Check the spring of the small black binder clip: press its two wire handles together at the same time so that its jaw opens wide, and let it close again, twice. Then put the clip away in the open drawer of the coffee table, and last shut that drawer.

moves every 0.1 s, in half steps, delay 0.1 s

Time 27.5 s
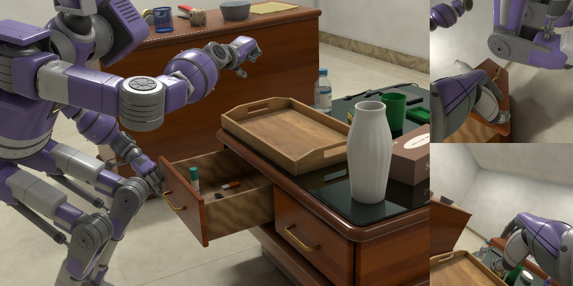C523 R516604631532572561550432554035t515512624i515581626m507543574r490540566e454591522 L436713654546586479461542582016t515476624i515432626m506457574r490460566e365623671

L554500524t501484496i502517495m500500497r500500497
L563500530t499500500i500499500m500500501r500500501e540514533
L573500534i499493501e549516539
L580500538t499508502r501500503
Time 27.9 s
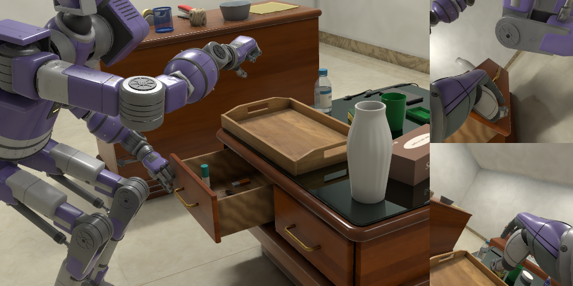C523 R516604631533572561550432554035t515512624i515581626m507543574r490540566e454591522 L446713658547586479461541582004t515467623i516441624m506457573r489460565e371626675

L585500541
L587500541
L589498542
L584498538
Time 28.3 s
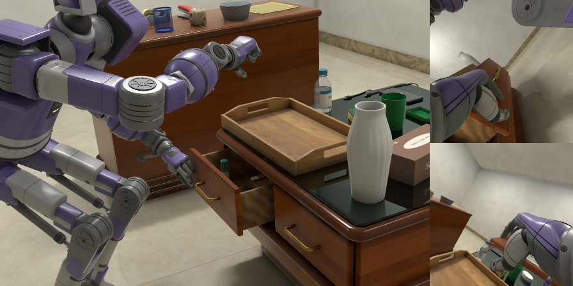C523 R516604631532572561550432554035t515512624i515581626m507543574r490540566e454591522 L463713666547586479461542582013t515473624i516434625m506457575r490460567e383630682

L576498537
L567498531
L558498527r501499500e553506520
L548498523e545502518
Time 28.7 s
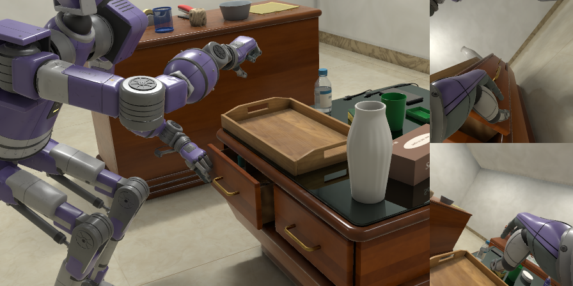C523 R516604631532572561550432554035t515512624i515581626m507543574r490540566e454591522 L477713672547586479461541582013t515473624i516434625m506457575r490460567e395633686

L537498518
L528498514
L519498508
hold
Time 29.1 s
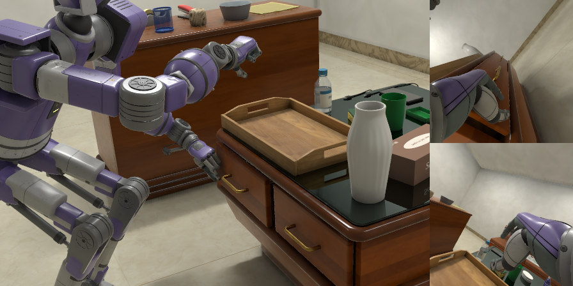C523 R516604631532572561550432554035t515512624i515581626m507543574r490540566e454591522 L483713675547586479461541582013t515473624i516434625m506457575r490459566e402634688

L505498503
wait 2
L509498504r499500500
L513498507
L515498507
L515500507
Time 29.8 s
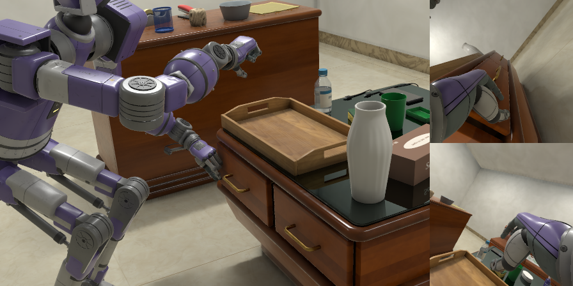C523 R516604631532572561550432554035t515512624i515581626m507543574r490540566e454591522 L484713675547586479461541582013t515473624i516434625m506457575r489460566e403634688

L515500507
L515500507r501500500
L515500507
L517498508
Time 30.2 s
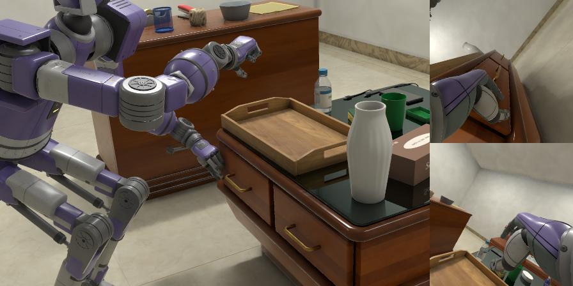C523 R516604631532572561550432554035t515512624i515581626m507543574r490540566e454591522 L486713676547586479461541582013t515473624i516434625m506457575r489460566e405635688

L520498510
L500500500500498502500
Lr502499501
L500500500497500503500
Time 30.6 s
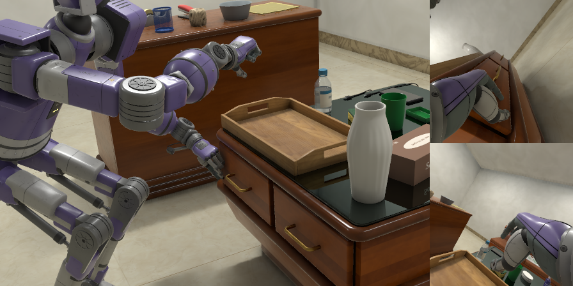C523 R516604631532572561550432554035t515512624i515581626m507543574r490540566e454591522 L486713676548585480462541583013t515473624i516434625m506457575r489460566e405635688

hold
L504500501
hold
L493494496t500506500i499493500
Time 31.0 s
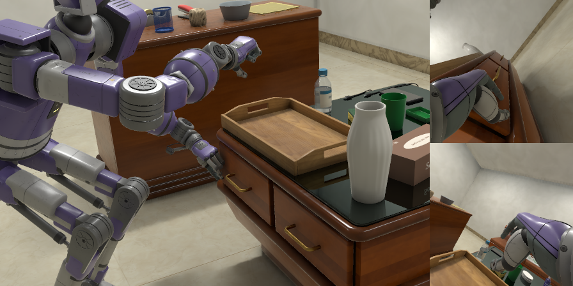C523 R516604631532572561550432554035t515512624i515581626m507543574r490540566e454591522 L485713676547586479462541583013t515473624i516434625m506457575r491460566e405635688

L470488487t500512500i499488500
L444478474t500517500i499483500
L426464466i500488500r499501500
L424450465
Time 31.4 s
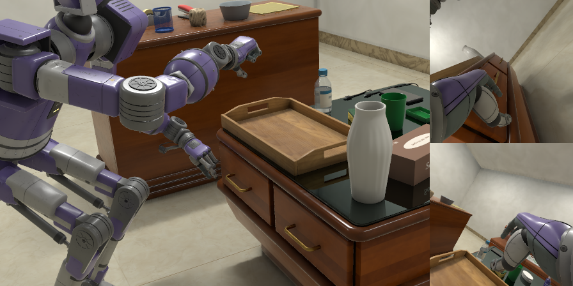C523 R516604631532572561550432554035t515512624i515581626m507543574r490540566e454591522 L477710672547586479461541582033t515486624i514420625m506457575r491459567e397632688

L427442466e414448502
L443446471
L456452478
L472466486
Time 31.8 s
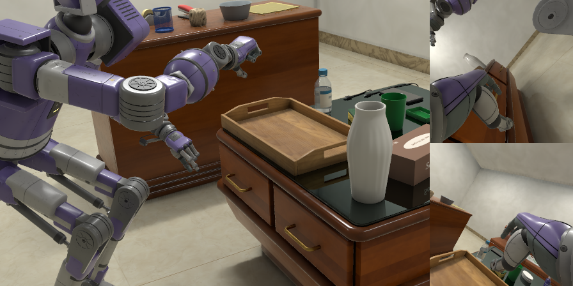C523 R516604631532572561550432554035t515512624i515581626m507543574r490540566e454591522 L463698666547586479461541582040t515491624i515416625m506457575r490460567e379623688

hold
L498498500
hold
L500500500
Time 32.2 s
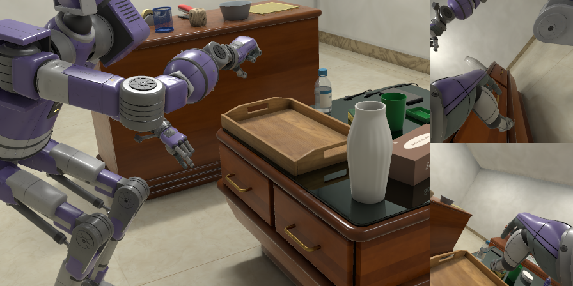C523 R516604631532572561550432554035t515512624i515581626m507543574r490540566e454591522 L461695665547586479461541582040t515491624i515416625m506457575r490460567e375619688

hold
hold
hold
hold
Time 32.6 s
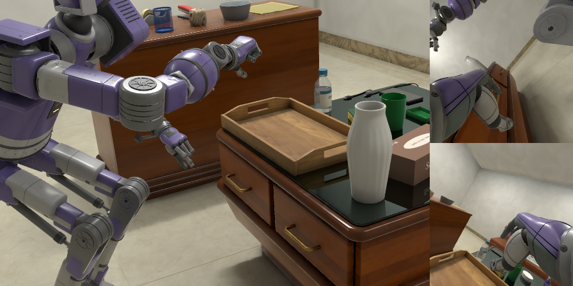C523 R516604631532572561550432554035t515512624i515581626m507543574r490540566e454591522 L461695665547586479461542582040t515491624i515416625m506457575r490460567e375619688

hold
hold
hold
hold
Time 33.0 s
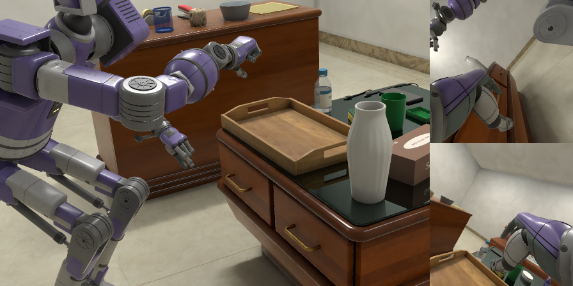C523 R516604631532572561550432554035t515512624i515581626m507543574r490540566e454591522 L461695665547586479461542582040t515491624i515416625m506457575r490460567e375619688

done
